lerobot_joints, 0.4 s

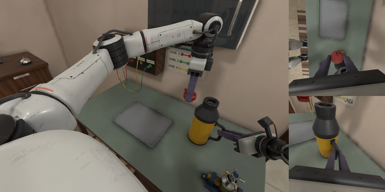R joints 65 11 -78 61 -95 34 -26, 637 106 113, 36 70 -61, 89 -47 -1, 14. L joints 96 36 -83 68 -89 102 145, 567 267 272, -1 0 -100, 92 38 -1, 50. Torso joints 396. Base. Head 48 37. Camera 128 65 599, 53 59 -60, 74 -67 0
{"right_j1.pos": 64.7, "right_j2.pos": 11.4, "right_j3.pos": -77.7, "right_j4.pos": 60.9, "right_j5.pos": -94.5, "right_j6.pos": 34.3, "right_j7.pos": -25.7, "right_grip.pos": 11, "left_j1.pos": 96.2, "left_j2.pos": 36.2, "left_j3.pos": -83.5, "left_j4.pos": 68.5, "left_j5.pos": -89.0, "left_j6.pos": 101.7, "left_j7.pos": 145.0, "left_grip.pos": 39, "t1.pos": 396.0, "forward.pos": 0.0, "left.pos": 0.0, "turn_left.pos": 0.0, "pan.pos": 48.1, "tilt.pos": 37.2}

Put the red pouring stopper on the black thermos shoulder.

{"right_j1.pos": 65.0, "right_j2.pos": 11.3, "right_j3.pos": -77.9, "right_j4.pos": 60.8, "right_j5.pos": -94.9, "right_j6.pos": 34.5, "right_j7.pos": -25.2, "right_grip.pos": 0, "left_j1.pos": 98.6, "left_j2.pos": 19.5, "left_j3.pos": -83.9, "left_j4.pos": 47.0, "left_j5.pos": -90.1, "left_j6.pos": 102.2, "left_j7.pos": 159.3, "left_grip.pos": 31, "t1.pos": 396.0, "forward.pos": -0.1, "left.pos": 0.0, "turn_left.pos": 0.0, "pan.pos": 48.1, "tilt.pos": 37.2}
